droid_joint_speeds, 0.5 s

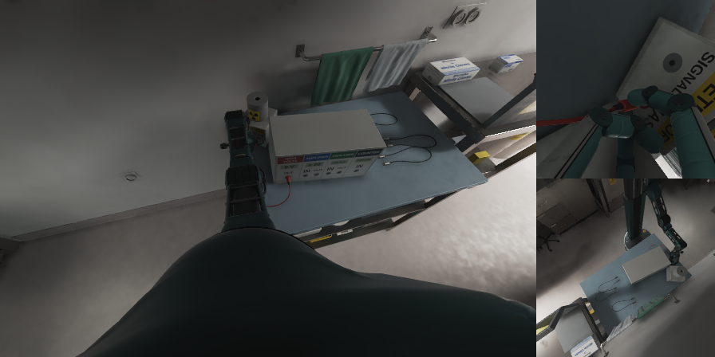R joints 2 48 43 -1 -90 38, 695 -88 53, 50 -43 -75, 57 -49 66, 22, tips 0 30 106, 10 6 148, -14 8 151. Torso joints 671. Base. Camera 96 -15 750, 50 -11 -86, -22 -98 0

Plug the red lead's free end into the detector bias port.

[0.01, 0.09, -0.19, 0.00, 0.10, 0.01, 0.95, 0.000, 0.000, 0.000, 0.000, 0.000, 0.000, 0.000, 0.000, 0.000, 0.000, 0.000, 0.000, 0.000]
